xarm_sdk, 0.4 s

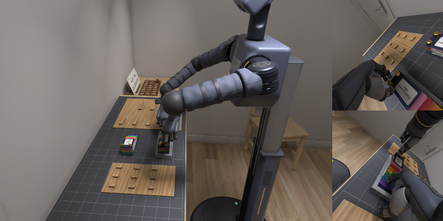R 425 -122 53, 1 2 -100, 4 100 2, 68, tips 15 5 124, 23 88 125, 6 89 125, -10 41 66, -22 39 59. L 414 71 97, 0 -1 -100, -33 -94 0, 20, tips 15 -29 124, 24 -64 125, 6 -65 126, -10 -40 62, -22 -40 55. Base. Camera 389 1066 802, 3 -88 -47, -100 -3 0
right.set_servo_cartesian([424.6, -121.9, 53.3, 179.1, 0.4, 177.4])
right.set_gripper_position(605)
right.move_thumb(15.0, 5.2, 124.2)
right.move_index(23.3, 88.2, 125.0)
right.move_middle(6.4, 88.8, 124.9)
right.move_ring(-10.0, 40.5, 65.7)
right.move_little(-21.6, 39.2, 59.3)
left.set_servo_cartesian([414.0, 70.7, 97.2, 179.7, -0.2, -19.1])
left.set_gripper_position(177)
left.move_thumb(14.8, -29.3, 124.3)
left.move_index(23.8, -64.0, 125.2)
left.move_middle(6.2, -64.7, 125.6)
left.move_ring(-10.2, -40.2, 61.7)
left.move_little(-22.4, -40.2, 55.4)
base.move(0.0, 0.0, 0.0)

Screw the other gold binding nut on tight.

right.set_servo_cartesian([423.7, -123.2, 47.9, 180.0, -0.1, 177.5])
right.set_gripper_position(614)
right.move_thumb(15.2, 5.2, 124.3)
right.move_index(23.4, 88.3, 124.9)
right.move_middle(6.2, 90.6, 126.4)
right.move_ring(-10.0, 40.6, 65.8)
right.move_little(-21.2, 39.7, 58.9)
left.set_servo_cartesian([416.6, 71.2, 98.2, 180.0, 0.0, 27.1])
left.set_gripper_position(186)
left.move_thumb(14.9, -29.2, 124.3)
left.move_index(23.8, -64.5, 125.2)
left.move_middle(6.1, -65.0, 125.5)
left.move_ring(-10.2, -40.2, 65.2)
left.move_little(-21.5, -40.0, 58.0)
base.move(-0.1, 0.0, 0.0)
